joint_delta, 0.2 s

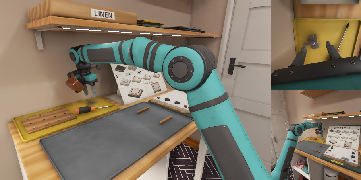R joints -39 27 67 -11 84 -97, 761 516 68, 14 -14 -98, -68 -73 1, 60. Base. Camera -92 430 352, 94 -18 -30, -19 -98 1

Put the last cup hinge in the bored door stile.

R499527474493491496500 B500500500
